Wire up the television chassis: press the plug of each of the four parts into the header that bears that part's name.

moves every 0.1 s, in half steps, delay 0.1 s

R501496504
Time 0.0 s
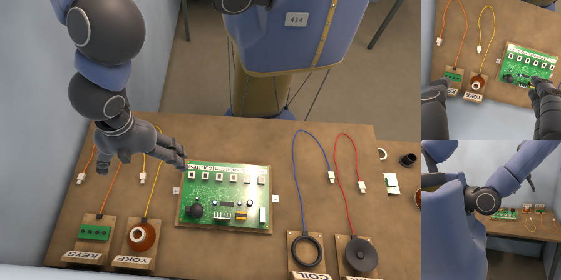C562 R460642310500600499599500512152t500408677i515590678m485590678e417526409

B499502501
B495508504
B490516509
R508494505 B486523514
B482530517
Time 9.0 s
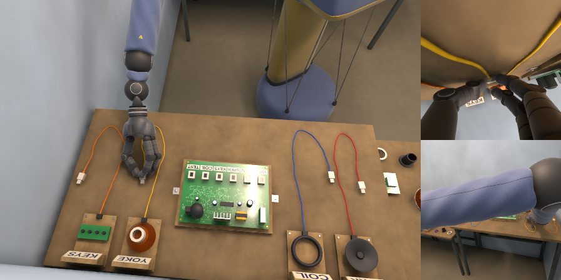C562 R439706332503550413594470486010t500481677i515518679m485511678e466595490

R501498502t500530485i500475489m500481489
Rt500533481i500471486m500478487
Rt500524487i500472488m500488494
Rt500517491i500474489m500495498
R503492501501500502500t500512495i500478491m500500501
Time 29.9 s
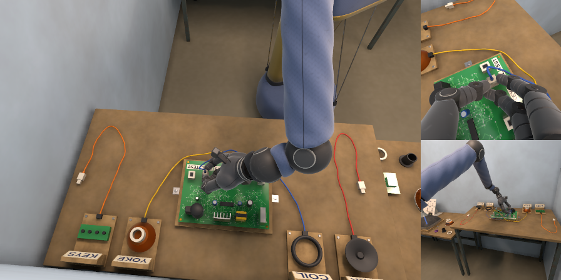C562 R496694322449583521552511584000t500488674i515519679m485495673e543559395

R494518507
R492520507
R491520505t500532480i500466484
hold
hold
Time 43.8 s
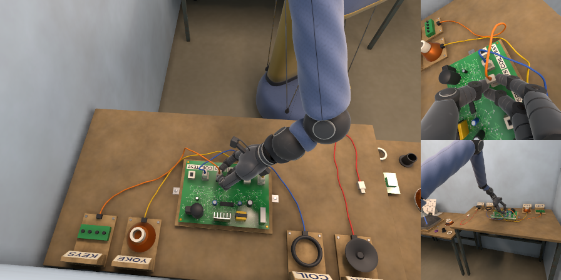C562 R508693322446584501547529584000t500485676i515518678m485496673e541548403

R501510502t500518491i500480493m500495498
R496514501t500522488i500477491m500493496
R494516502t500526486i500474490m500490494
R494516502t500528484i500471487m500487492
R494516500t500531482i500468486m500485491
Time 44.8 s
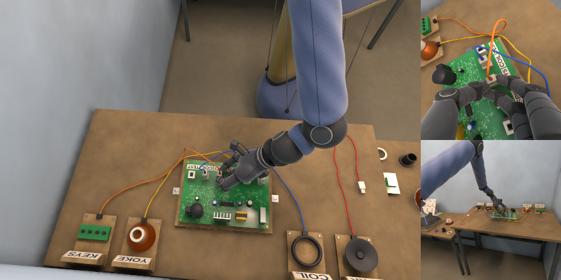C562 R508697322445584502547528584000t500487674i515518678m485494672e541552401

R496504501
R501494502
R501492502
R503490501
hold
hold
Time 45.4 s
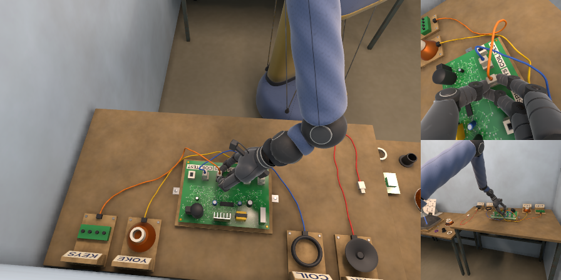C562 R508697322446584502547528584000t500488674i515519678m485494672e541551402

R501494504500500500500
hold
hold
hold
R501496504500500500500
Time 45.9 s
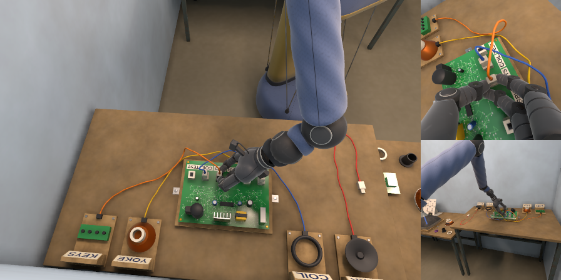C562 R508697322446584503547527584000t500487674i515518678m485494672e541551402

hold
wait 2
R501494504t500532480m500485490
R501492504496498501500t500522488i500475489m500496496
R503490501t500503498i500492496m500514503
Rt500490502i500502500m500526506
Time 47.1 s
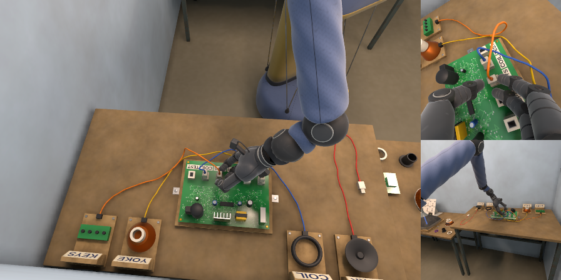C562 R508695322446584501546529584020t500475677i515522678m485513676e541550402

Rt500502500i500499500m500517504
R507496506t500501500m500518505
R517478506m500520505
R530458505m500519505
R544438502497502497500m500516503
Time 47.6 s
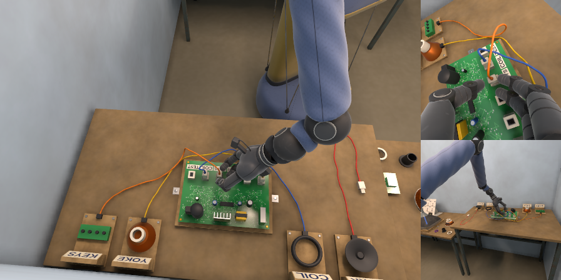C562 R509693322446584501546529584024t500476676i515522678m485525678e541548403

R542428503493506494500t500499500i500501500m500506501
R541424506486510486500m500497499
R542426507481516479500m500493498
R552438506475520475500m500490498
R567458506473520474500m500492498
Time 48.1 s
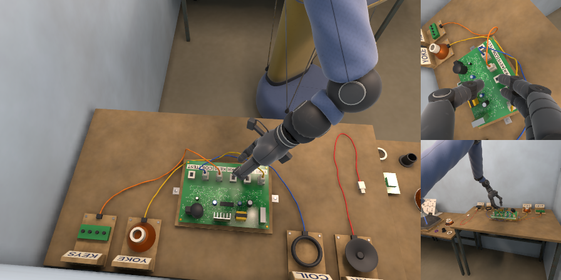C562 R520676322454589496555532577029t500476676i515523678m485532680e536538414

R582474507472522472500
R590482506472524472500m500497500
R595488506471524470500
R594492509471522470500e435536532
R594496509469522469500
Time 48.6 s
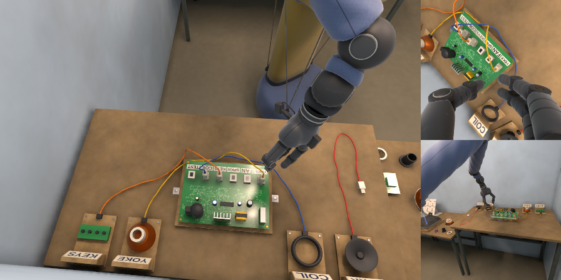C562 R545669322477594476580533551025t500475676i515523678m485523678e518540428

R594502509469522471500
R592510509471522470500
R593516507469522469500
R593520507469522469500
R594522509469522471500
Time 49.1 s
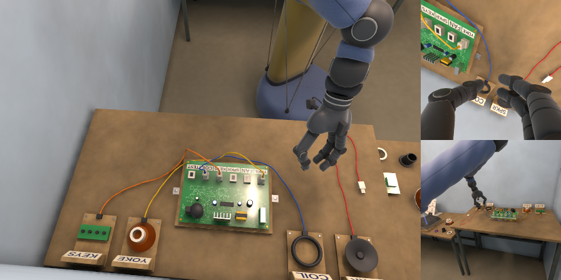C562 R568671323492589455594522527025t500475676i515523678m485523678e504552433

R594524509469522471500
R589528508469520471500e492558469
R580532507472520472500
R571532507473518476500e519530456
R562534506477516479500e543498451
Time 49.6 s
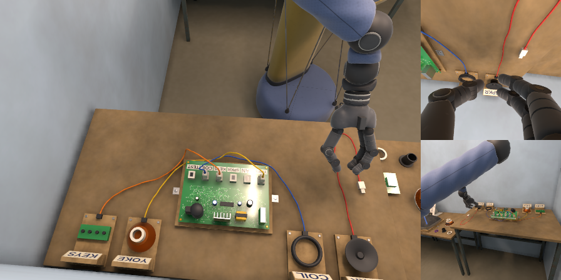C562 R593678324502574433600500503025t500475676i515523678m485523678e504564425

R556536506478514481500e563480447
R554536507480514482500e574480443
R550536506483512483500e574494441
R547538505483512483500e562518439
R541536506483510485500e550536442
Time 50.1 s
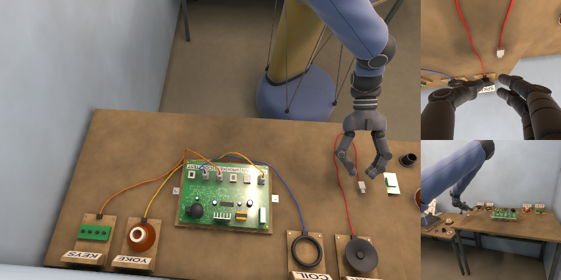C562 R610689324503558418597479489025t500475676i515523678m485523678e524558408

R534530506485508489500
R526518505490506491500
hold
R504498505
hold
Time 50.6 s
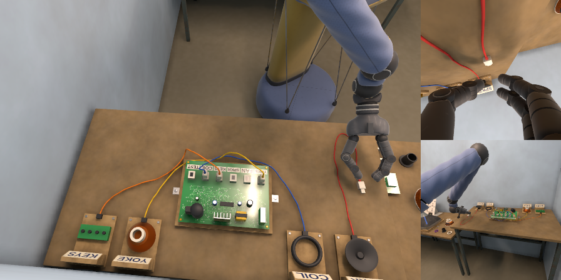C562 R616695324502550413594470485025t500475676i515523678m485523678e536563397

hold
hold
R504512499
R506528493
R506538493
R503536497t500504500i500496500m500495500e516526481
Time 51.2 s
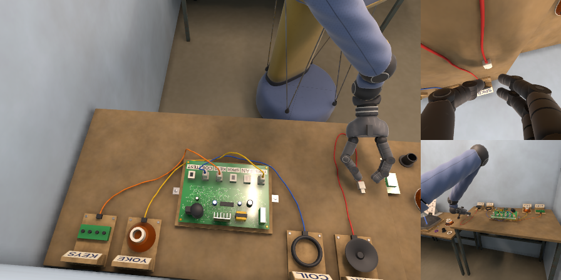C562 R617698323503550414594470486025t500475676i515523678m485523678e537566395

R501528502t500505500i500495500m500494500
R501518504500500500500
R501510504t500505500i500495500m500494500
R503504503t500505500i500495500m500494500
R503502501i500495500m500494500
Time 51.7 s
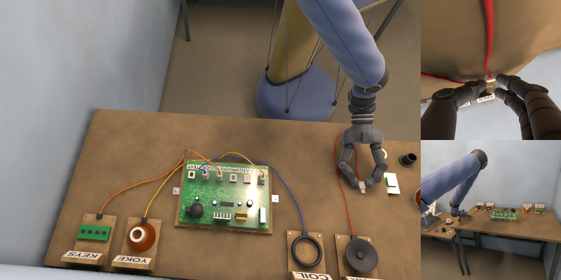C562 R617706322502550413594471485014t500481676i515518678m485517678e540570391

Rt500499500i500500499m500494500
R501500504m500494500
Rt500508497i500493498m500495498
Rt500523489i500481493m500485492
Rt500535481i500470487m500476486
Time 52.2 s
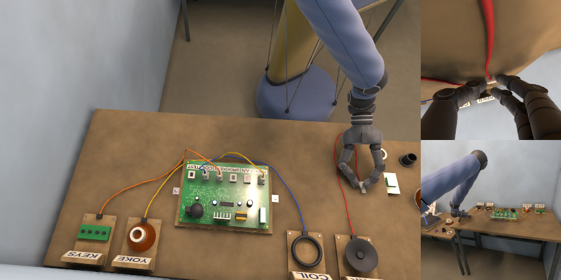C562 R617706322502550413594471486009t500482676i515518678m485508678e540571391

Rt500535479i500465483m500476486
Rt500532481i500464482m500484490
R501494502m500485491
R499472503503500501500i500463481
R494448502509500501500t500529483i500464482m500487492
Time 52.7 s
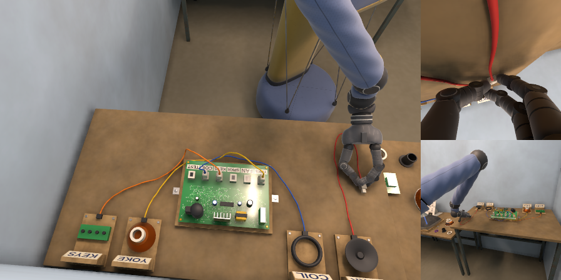C562 R617706322502550414594471486000t500488674i515519679m485497672e540571391

R478440504515502501500t500524487i500468485m500491495e433482548
R464446506522502500500t500526486i500467484m500490494e416490559
R457452506525500499500t500522489i500470487m500493496e422482565
R455456507526500501500t500521490i500471487e432480563
R451460506528502500500t500525487i500468485m500491494e435488560
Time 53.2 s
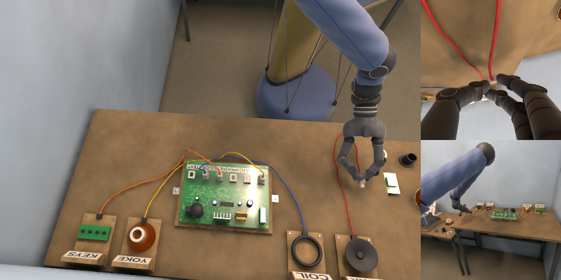C562 R610694323503563422594473481000t500488674i515519679m485497672e524564405

R446462506530502501500t500528484i500465483m500488493
R445462507530500501500t500531481i500462481m500485491
R439464509532500500500
R430464508535498501500i500462480
R421460507540496504500t500531482
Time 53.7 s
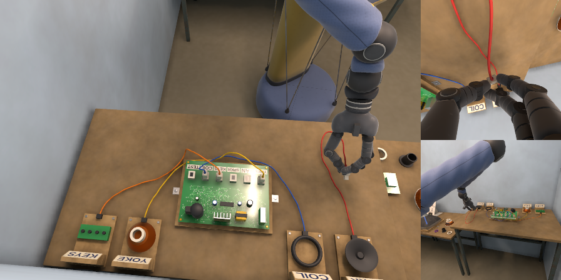C562 R595685325503582442594478475000t500488674i515519679m485497672e508562421

R407460508546494503500e489476532
R390464511551492504500e505468519
R380470512552488506500
R374474513552484508500
R378482513550478508500
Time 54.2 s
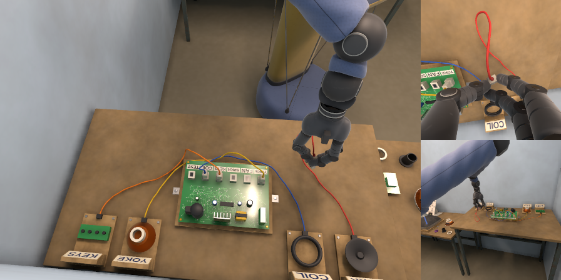C562 R568677329505598481597491476000t500488674i515519679m485497672e505555430

R383482509545470510500
R397486506537462513500e602462430
R418488504529456514500e602470432
R432490503522452513500t500530483i500461479
R441490502518450512500
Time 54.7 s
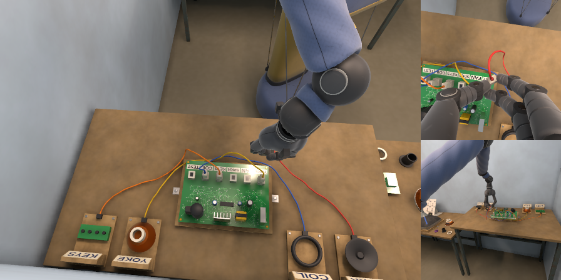C562 R538674332496598519600503506000t500489674i515519679m485497672e525544419

R445492502516448513500
R447494501515448511500
R455498490511454513500e561506457
R466504479510458513500e546522454
R479508469508462514500e552526452
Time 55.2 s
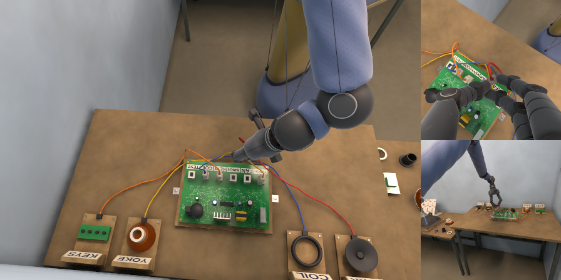C562 R523672331475593527586509551000t500488674i515519679m485496672e544538409

R485510463508464514500e554528451
R488512464506466515500e538534455
R489518466505466513500e528536461
R491532482504470509500e502538473
R497546499500478506500e472542483
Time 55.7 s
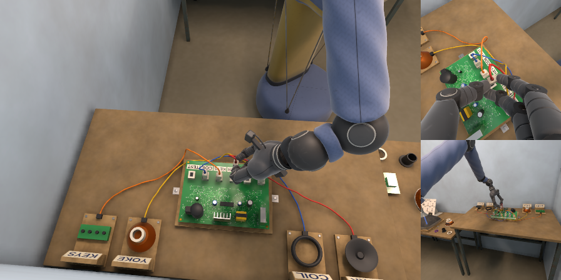C562 R518677321456587522562512577000t500488674i515519679m485496672e555543399

R500550511499484503500t500529484i500460478e466538490
R502546512498486501500t500524488i500464481m500490494e479528491
R504530509t500519491i500467484m500493496e493520492
Rt500514494i500472486m500497498
R501498504499498498500t500510497i500476489m500501501
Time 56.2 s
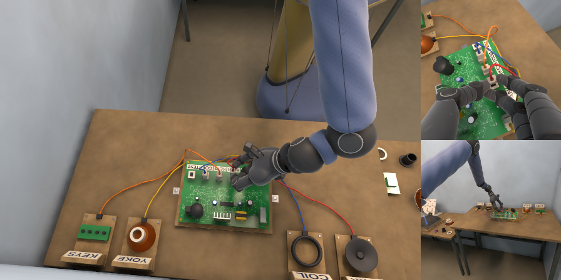C562 R517689321450585515550514586000t500488675i515519679m485496672e550549398

Rt500515493i500482493
R500496504500500500500t500516492i500482494
Rt500517492m500499499
R504502500498500501500
R507510497494498500500
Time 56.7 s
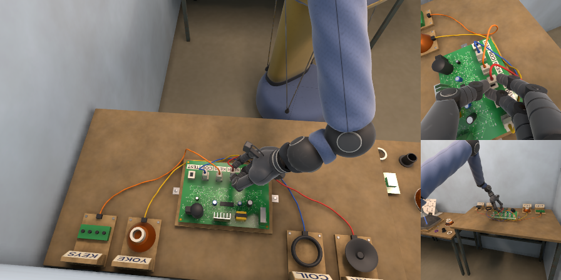C562 R517689322451586515549513586000t500487675i515519679m485498673e549549398

R506514500494498500500
R503512503
R501510502
R501508502
R499512503t500517492i500478492m500496499
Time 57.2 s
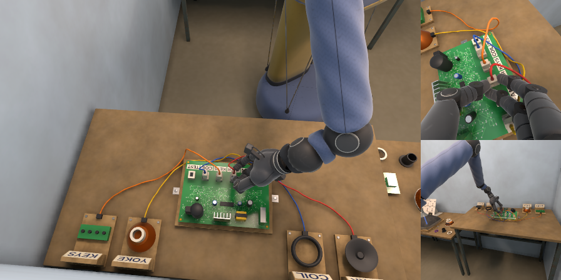C562 R518693321450586512549516586000t500488675i515520679m485499673e548551398

R497516503t500521490i500475490m500493497
R495518504t500524487i500472488m500491495
R495518504t500528484i500469486m500488493
R493522505t500531481i500466484m500486491
R493524505t500533479i500463483m500484490
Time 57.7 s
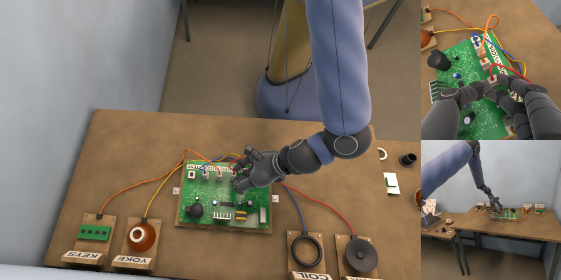C562 R518695321450586512549516586000t500489675i515520679m485498673e548552396

R493524505
Ri500463483
R494518507
hold
R495514508498500501500
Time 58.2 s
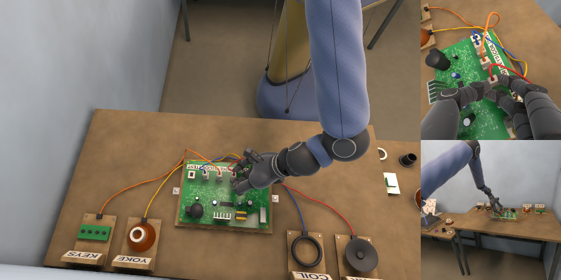C562 R518696320450586512549516586000t500490674i515520679m485497672e548554396

R497508508
R500498506
R500494506
R502492506
R503490507
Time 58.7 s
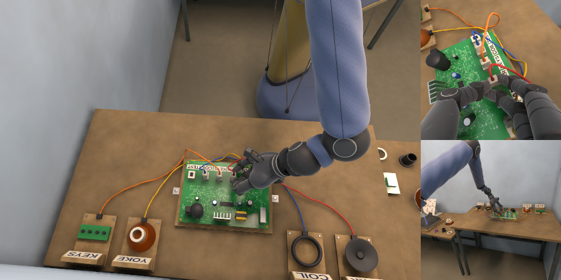C562 R518696320450586512549516586000t500490674i515520679m485497672e548553396

hold
R502492506
hold
R501494504
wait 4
R501496504
hold
hold
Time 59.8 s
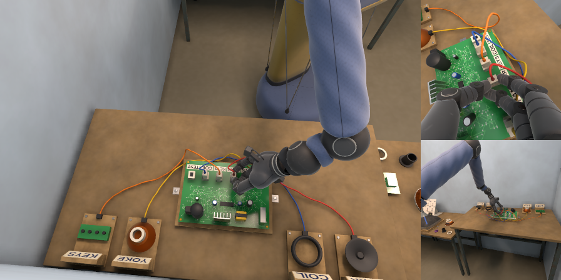C562 R518696320450586512549517586000t500490674i515520679m485497672e548552397

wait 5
Rt500532480i500464483m500485491
R501494504t500523487i500472488m500494496
R502492506t500503497i500488495m500511503
Rt500489502i500500499m500524506
Rt500487502i500502499m500526506
R501492504t500487503m500524505
Ri500503499m500516502
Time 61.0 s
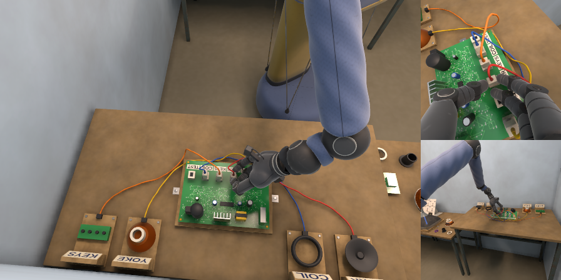C562 R518695321450586512549517586008t500484675i515520679m485510676e548552397

Rt500498501i500501500m500512502
Rt500501500m500511502
hold
R505496502
R515480501m500509503
R525460499
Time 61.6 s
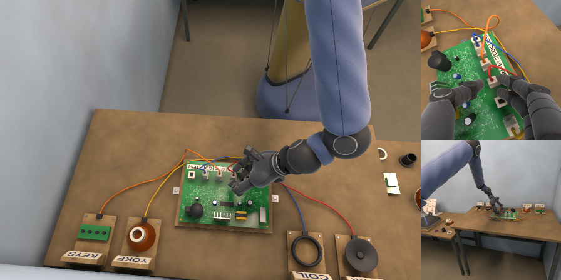C562 R518694321450586512549517586025t500476677i515523678m485524677e548552397

R535440497m500505502
R535432497i500501500m500501500
R533422498m500497499
R528418511m500493499
R527422541m500493499
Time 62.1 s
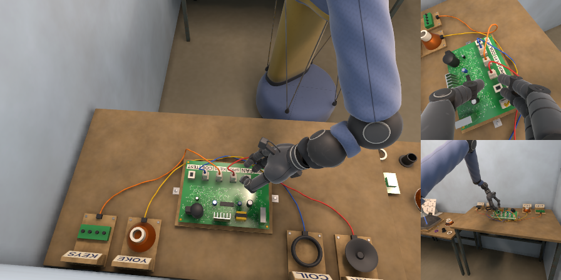C562 R526680319450586511548517586028t500476677i515523678m485530680e553543400

R525434570t500496500i500504500m500499499
R523446581t500487500i500512500m500510499
R520458578t500485500i500514500m500513499
R514470563
R510480543
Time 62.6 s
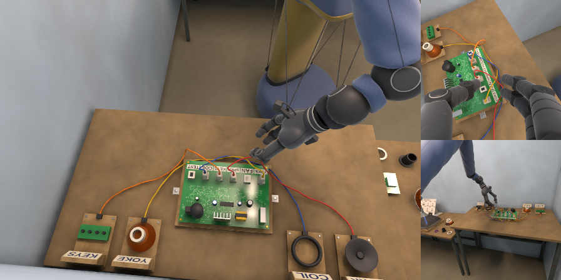C562 R532665333450586511548517586038t500469677i515529678m485530678e548529415

R507490523
hold
hold
hold
hold
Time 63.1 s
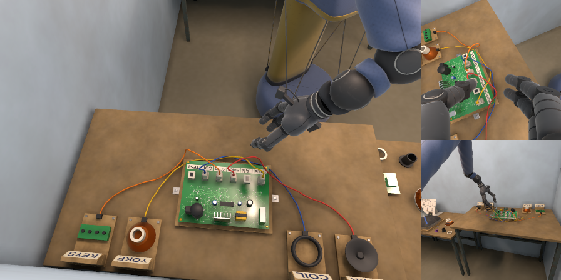C562 R534662341450586512549517586055t500460677i515538678m485538678e547527418

hold
R500496504
R500496504
hold
hold
hold
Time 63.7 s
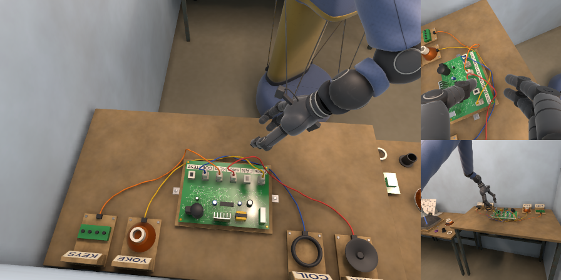C562 R534661341450586512549517586055t500460677i515538678m485538678e547527418

hold
hold
hold
hold
hold
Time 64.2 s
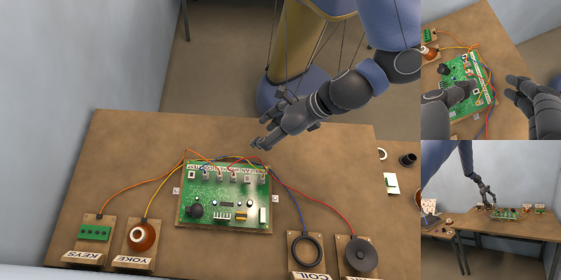C562 R534661341450586512549517586055t500460677i515538678m485538678e547527418

done
